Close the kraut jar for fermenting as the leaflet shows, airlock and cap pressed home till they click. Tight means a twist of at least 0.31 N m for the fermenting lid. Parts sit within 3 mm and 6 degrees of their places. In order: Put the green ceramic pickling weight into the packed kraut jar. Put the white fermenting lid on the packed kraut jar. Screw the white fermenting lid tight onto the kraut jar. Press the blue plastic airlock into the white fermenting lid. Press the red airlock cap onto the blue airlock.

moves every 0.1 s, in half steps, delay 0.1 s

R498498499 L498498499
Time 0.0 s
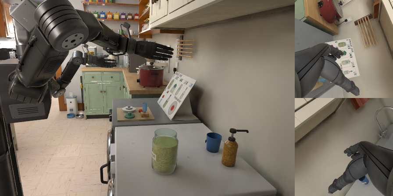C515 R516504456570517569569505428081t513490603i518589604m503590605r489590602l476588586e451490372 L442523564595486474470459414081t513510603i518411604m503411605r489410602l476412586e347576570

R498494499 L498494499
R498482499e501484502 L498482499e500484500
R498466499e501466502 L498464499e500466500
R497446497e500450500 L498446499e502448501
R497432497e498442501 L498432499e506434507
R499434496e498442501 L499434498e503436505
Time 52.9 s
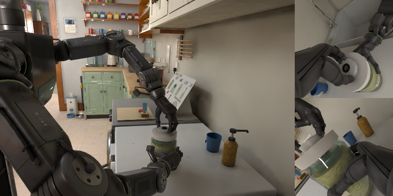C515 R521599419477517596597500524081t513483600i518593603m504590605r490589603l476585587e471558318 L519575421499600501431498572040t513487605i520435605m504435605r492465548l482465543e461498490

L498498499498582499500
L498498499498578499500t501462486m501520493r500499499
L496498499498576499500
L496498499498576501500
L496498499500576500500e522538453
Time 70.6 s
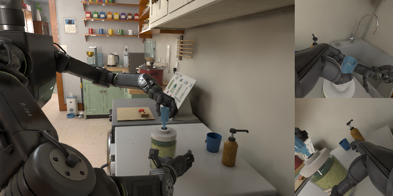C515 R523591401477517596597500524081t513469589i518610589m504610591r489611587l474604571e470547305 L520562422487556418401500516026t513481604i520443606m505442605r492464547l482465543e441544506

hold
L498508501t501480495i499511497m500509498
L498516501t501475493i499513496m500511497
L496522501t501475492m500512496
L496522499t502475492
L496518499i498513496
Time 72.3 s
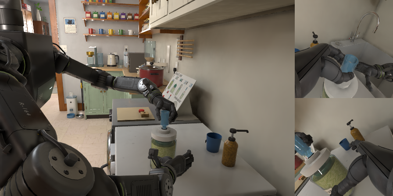C515 R523591401477517596597500524081t513469589i518610589m504610591r489611587l474604571e470547306 L520567422487555417401501516025t517480604i520443606m506442605r492464547l482465543e440547504

L497490497
L498490499
Lt501475492
hold
hold
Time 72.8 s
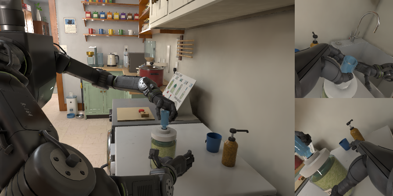C515 R523591401477517596597500524081t513469589i518610589m504610591r489611587l474604571e470547305 L520566422487555418401500516025t514481605i520443606m506442605r492464547l482465543e441546505

L496496499t501487497i500507498m500506498
L496498499t501500500i501500500m500501500
L494500500t500501500i500499500m500499500
Lt500501500i500498500m500498500
Lt500501500i499498500m500498500
Lt500503500i500498500m500498500
Lt500507499i500492499m500492499r500501503l500500501
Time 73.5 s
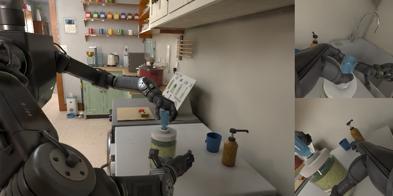C515 R523591401477517596597500524081t513469589i518610589m504610591r489611587l474604571e470547305 L519566422487555418401500516030t514483605i520440606m506439606r492464547l482465543e440546505

Lt499508500i500490499m500489499l500502505
Li500492500m500493500r500502506l500501504
Li500497500m500497500l500501502
Lr500500503l501501502
L499488511r500500502l501501502
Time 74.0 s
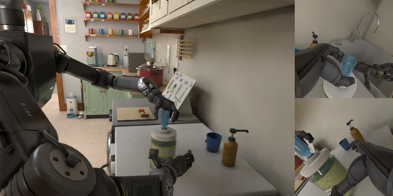C515 R523591401477517596597500524081t513469589i518610589m504610591r489611587l474604571e470547305 L519566422487555418401500516049t513491605i520430605m506430605r492466553l482467547e440546505

L501468527r500500502l501501502
L502448553500494500500t500503500i500497500m500497500
L502432578500486500500r500500501l500500501e476458542
L496436599500476500500t500502500r500500501
L486452616502470499500
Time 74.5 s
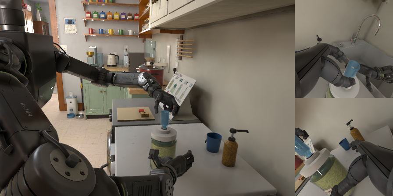C515 R523591401477517596597500524081t513469589i518610589m504610591r489611587l474604571e470547305 L520560429489555417401500513052t513493605i520429605m506428605r492466555l482468549e438543509

L474476627502468499500
L466494636500466500500
L463506639500466500500
L461510641500466500500
L461512639502466501500
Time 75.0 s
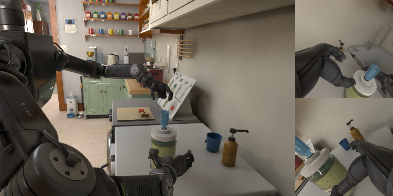C515 R523591401477517596597500524081t513469589i518610589m504610591r489611587l474604571e470547305 L517555454508556417400500491054t513494605i520428605m506427605r492466555l482468550e422536521

L461512639502466501500e409458533
L460514637503466503500
L460516637505466503500
L462522637505466505500
L462524637508466506500
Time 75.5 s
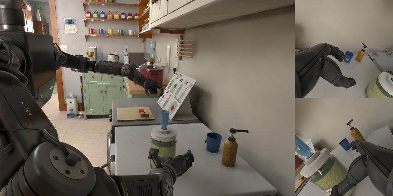C515 R523591402477517596597500524081t513469589i518610589m504610591r489611587l474604571e470547306 L509558486528558423406499465054t513494605i520428605m506427605r492466555l482468550e401526528

L464528634508466508500
L464528634511466511500
L463532632514466513500
L465536632514466513500
L465540630514466515500
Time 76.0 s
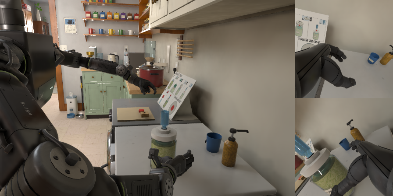C515 R523591402477517596597500524081t513469589i518610589m504610591r489611587l474604571e470547306 L504563511540564434416497446054t513494605i520428605m506427605r492466555l482468550e393521529

L467542629515468517500
L467544629517468518500
L467548629518468520500
L466550627518466522500
L466550627518466522500
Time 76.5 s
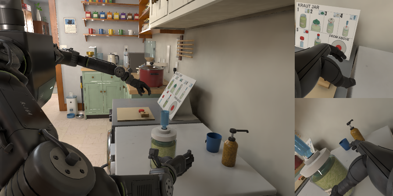C515 R523591402477518596597500524081t513469589i518610589m504610591r489611587l474604571e470547306 L498572538545574451430495428054t513494605i520428605m506427605r492466555l482468550e390520529

L468550627520466521500
L470552626521466523500
L472556617518468522500
L475560606518468522500e548534495
L481568584518470520500
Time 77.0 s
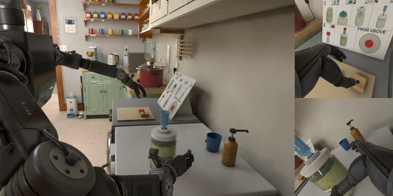C515 R523591402477518596597500524081t513469589i518610589m504610591r489611587l474604571e470547306 L492583564542586471449496414054t513494605i520428605m506427605r492466555l482468550e394524529

L492578554517472518500
L499572525514480515500
L502548508
L502522499505494505500
hold
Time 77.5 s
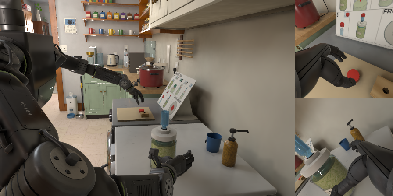C515 R523591402477518596597500524081t513469589i518610589m504610591r489611587l474604571e470547306 L489597576536592486464499407054t513494605i520428605m506427605r492466555l482468550e402531527

hold
hold
L503528495
L507556494
L509572494
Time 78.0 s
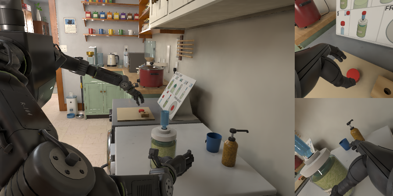C515 R523591402477518596597500524081t513469589i518610589m504610591r489611587l474604571e470547306 L490600576535593487465500406054t513494605i520428605m506427605r492466555l482468550e405533526

L507566494
L503544495
hold
hold
Lt500498500i500503500m500503500
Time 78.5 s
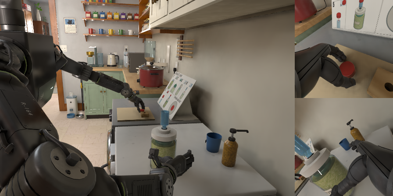C515 R523591402477518596597500524081t513469589i518610589m504610591r489611587l474604571e470547306 L491611576535593487465500406054t513494605i520428605m506427605r492466555l482468550e409539524

Lt500492500i500509500m500508500
Lt500489500i500512500m500512500
Lt500489500i500512500m500512500
Lt500490500i500512500m500512500
Lt500498499i500501499m500501499
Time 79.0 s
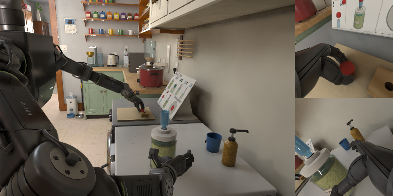C515 R523591402477518596597500524081t513469589i518610589m504610591r489611587l474604571e470547306 L491611576535593487465500406036t513486605i520438605m506437606r492466555l482468550e409539524

L498498499t501489498i499502499m499502498r500500498l500499499
Lt502481495i499504498m499504497l501500498
Lt502481496i499507499m499507498r500500497
Lt501482496i499510498m500510498l501500498
Li499511498r500500498l500500498
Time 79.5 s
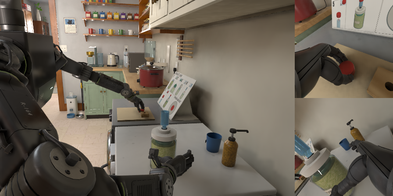C515 R523591402477518596597500524081t513469589i518610589m504610591r489611587l474604571e470547306 L491611576535593487465500406034t513484604i520438605m505437605r492466553l483467548e409539524

Lm500510497r500500498l500500498
Lr500500498l500500498
hold
Lr500500498l500499498
hold
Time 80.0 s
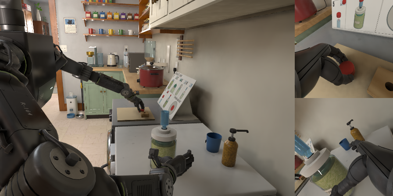C515 R523591402477518596597500524081t513469589i518610589m504610591r489611587l474604571e470547306 L491611576535593487465500406033t513484604i520439605m505438605r492466550l482467545e409539524

hold
L499496496r500499498l500499499
hold
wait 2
L499470496
L498442494500502500500t500482496r499499499l500499500
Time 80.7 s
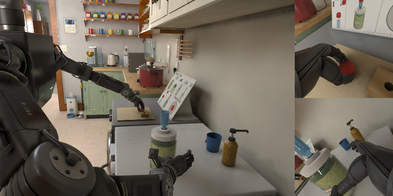C515 R523591402477518596597500524081t513469589i518610589m504610591r489611587l474604571e470547306 L491611576535593487466500406033t513484604i520439605m505438605r492465548l482466543e409539524

L499410488500510500500
L501394475500520500500
L509394448500528500500
L513404420500532500500
L519418393500534500500
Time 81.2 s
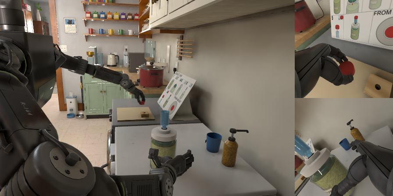C515 R523591402477517596597500524081t513469589i518610589m504610591r489611587l474604571e470547306 L492594571533593484456500410033t512484604i520439605m505438605r491464547l482465543e402530527

L521426380498534499500
L523430371498534499500
L523432370498534499500
L522434368498534501500
L524436367498534501500
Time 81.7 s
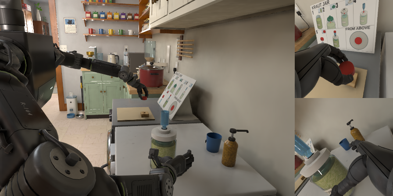C515 R523591402477517596597500524081t513469589i518610589m504610591r489611587l474604571e470547306 L496579547529593477437501422033t512484604i520439605m505438605r491464547l482465543e395523529

L524436367498534501500e509488502
L524438367500534500500
L524440367500534500500
L524442367498534501500
L524446365498534501500
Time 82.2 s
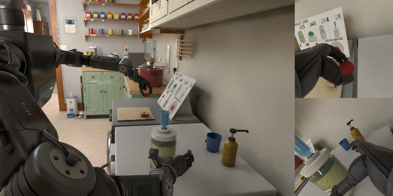C515 R523591402477517596597500524081t513469589i518610589m504610591r489611587l474604571e470547306 L501567521523593472422501438033t512484604i520439605m505438605r491464547l482465543e396521529

L524448365498534501500
L525452363498534501500
L525456363500536500500
L525460363500536500500e576516483
L525462363499536498500e580512481
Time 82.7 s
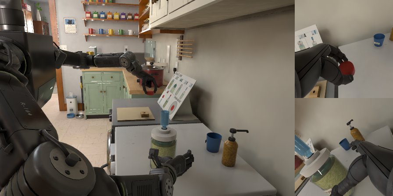C515 R523591402477517596597500524081t513469589i518610589m504610591r489611587l474604571e470547306 L506557491514593466408500460033t512484604i520439605m505438605r491464547l482465543e409525528

L525466363498536499500
L524470361498536501500
L526472358500536500500
L526476358500536500500
L526478358499536498500
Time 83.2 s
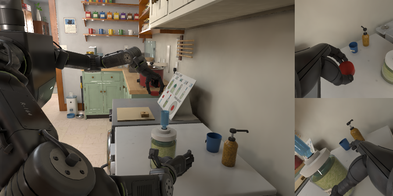C515 R523591402477517596597500524081t513469589i518610589m504610591r489611587l474604571e470547306 L511551466506593464402500482033t512484604i520439605m505438605r491464547l482465543e423527523

L524480359500534500500e600504440
L526480358499536498500e596502435
L524482359500536500500e596498426
L523488363498536499500e585502425
L522496374498534499500t502482496m501509497r500499500
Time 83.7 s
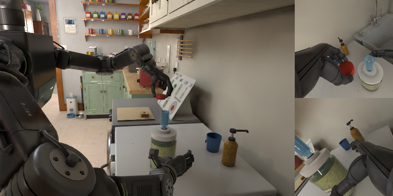C515 R523591401477517596597500524081t513469589i518610589m504610591r489611587l474604571e470547305 L516548438497593463400500507033t512484604i520439605m505438605r491464547l482465543e443528511

L517520402498534499500
L511538435499530498500
L503538466499522498500
R497498503
L498510499
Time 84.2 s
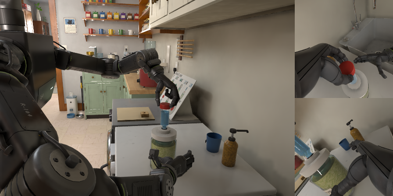C515 R523591401477517596597500524081t513469589i518610589m504610591r489611587l474604571e470547305 L519553421490593464404500527033t512484604i520439605m506438605r491464547l482465543e453531499

hold
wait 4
L497500503
hold
L497500503
L497498503
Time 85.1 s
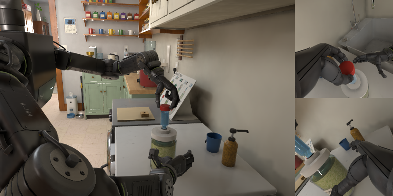C515 R523591401477517596597500524081t513469589i518610589m504610591r489611587l474604571e470547305 L519553421490593464404500528033t512484604i520439605m506438605r491464547l482465543e453532499

Lt503482496i498511497
hold
hold
L498506501
L499512502501500498500
L499518502
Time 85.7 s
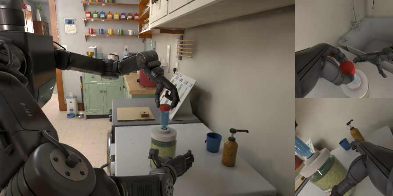C515 R523591401477517596597500524081t513469589i518610589m504610591r489611587l474604571e470547305 L519554421490593464404500528033t514485604i520439605m506438605r491464547l482465543e453532499

L499518502
hold
L496506501t500482496
hold
hold
